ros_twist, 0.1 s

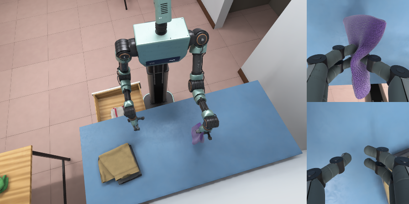R 419 -261 952, 21 8 -97, 98 -2 21, 20, tips 0 -19 145, 12 18 146, -12 18 147. L 581 207 1086, 0 0 -100, 0 -100 0, 4, tips 0 10 143, 12 -10 146, -12 -11 144. Base. Camera 821 -145 2301, -40 3 -91, 16 99 -4

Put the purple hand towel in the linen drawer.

right_twist: {linear: {x: -0.010, y: -0.002, z: 0.004}, angular: {x: 0.00, y: 0.00, z: 0.00}}
right_gripper: {position: 0.020}
right_thumb: {thumb_x: 0.000, thumb_y: 0.000, thumb_z: 0.000}
right_index: {index_x: 0.000, index_y: 0.000, index_z: 0.000}
right_middle: {middle_x: 0.000, middle_y: 0.000, middle_z: 0.000}
left_twist: {linear: {x: -0.008, y: -0.003, z: 0.005}, angular: {x: 0.00, y: 0.00, z: 0.00}}
left_gripper: {position: 0.000}
left_thumb: {thumb_x: 0.000, thumb_y: 0.000, thumb_z: 0.000}
left_index: {index_x: 0.000, index_y: 0.000, index_z: 0.000}
left_middle: {middle_x: 0.000, middle_y: 0.000, middle_z: 0.000}
cmd_vel: {linear: {x: -0.295, y: -0.044}, angular: {z: 0.07}}
